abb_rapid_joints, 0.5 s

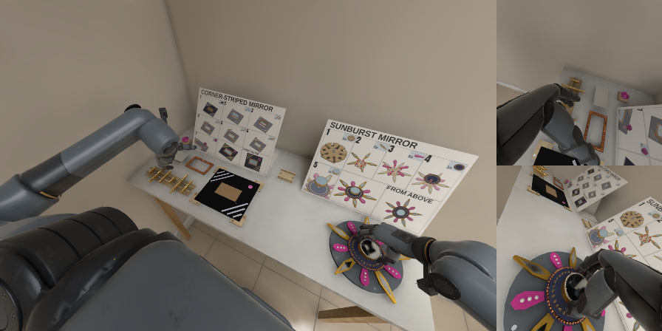R joints 24 78 -50 127 66 -39 -3, 463 -188 45, -1 -2 -100, 56 83 -2, 51, tips 16 12 124, 27 80 125, 6 79 124, -13 41 58. L joints -42 63 40 127 -135 88 -28, 374 510 165, 70 7 -71, 53 -72 45, 96, tips 17 13 122, 29 -106 123, 6 -107 125, -18 -107 121. Torso joints 640. Base. Camera 116 43 614, 57 36 -74, 54 -84 0
T_ROB_R: MoveAbsJ [23.6,78.3,-50.4,127.4,66.5,-38.8,-2.6], vmax, fine, tool0;
T_ROB_R: g_MoveTo 50.7;
T_ROB_R: Set_thumb [15.9,12.1,123.8];
T_ROB_R: Set_index [26.6,80.0,124.9];
T_ROB_R: Set_middle [5.6,78.5,124.4];
T_ROB_R: Set_ring [-13.4,40.9,57.6];
T_ROB_L: MoveAbsJ [-41.5,62.9,40.3,127.4,-135.2,87.6,-27.6], vmax, fine, tool0;
T_ROB_L: g_MoveTo 96.0;
T_ROB_L: Set_thumb [16.9,12.7,122.0];
T_ROB_L: Set_index [29.1,-106.0,123.5];
T_ROB_L: Set_middle [5.6,-106.9,124.6];
T_ROB_L: Set_ring [-18.0,-107.0,121.0];
Set_torso [640.0];
Set_base [0.0,0.0,0.0];

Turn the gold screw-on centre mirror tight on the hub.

T_ROB_R: MoveAbsJ [8.0,59.6,-44.7,131.2,12.4,-69.5,65.1], vmax, fine, tool0;
T_ROB_R: g_MoveTo 35.9;
T_ROB_R: Set_thumb [17.4,25.3,122.5];
T_ROB_R: Set_index [25.6,73.8,124.5];
T_ROB_R: Set_middle [5.6,72.4,123.4];
T_ROB_R: Set_ring [-13.2,41.1,57.1];
T_ROB_L: MoveAbsJ [-41.3,63.1,40.0,127.1,-135.2,87.6,-27.6], vmax, fine, tool0;
T_ROB_L: Set_thumb [16.8,12.6,122.0];
T_ROB_L: Set_index [29.1,-105.9,123.5];
Set_base [-0.1,0.0,0.0];
